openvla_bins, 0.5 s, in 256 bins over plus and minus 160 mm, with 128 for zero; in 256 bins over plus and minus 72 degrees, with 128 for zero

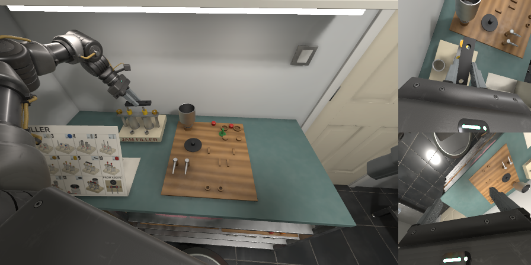R 249 68 151, -10 56 82, -83 -51 24, 110. L -299 -147 724, 50 58 64, 6 72 -69, 27. Base. Head 21 46. Camera 645, 0 -69 -72

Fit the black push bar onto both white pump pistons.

128 128 128 128 128 128 255 109 129 138 128 132 132 42 128 128 128 128 128
